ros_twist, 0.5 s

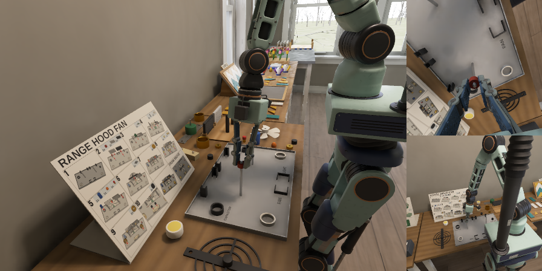R 324 251 140, 5 20 -98, -97 23 0, 21. Base. Camera 176 883 535, 35 -83 -44, -93 -37 -5

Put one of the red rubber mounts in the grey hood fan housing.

twist: {linear: {x: -0.001, y: -0.001, z: -0.105}, angular: {x: 0.00, y: 0.00, z: 0.00}}
gripper: {position: 0.016}
cmd_vel: {linear: {x: 0.000, y: 0.000}, angular: {z: 0.000}}
